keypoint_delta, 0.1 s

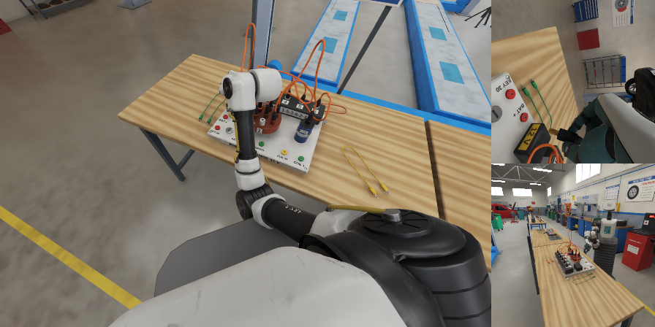R -29 390 517, 12 76 64, -94 -12 32, 2, tips 15 35 123, 16 60 125, 7 45 63, -10 43 56, -22 42 51. Base. Head -19 55. Camera 578, 2 86 51, 100 -2 0

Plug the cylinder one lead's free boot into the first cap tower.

R501500500495499501504500498t504533484i507467482m500500500r500500500l500500500 B478489512 E499500
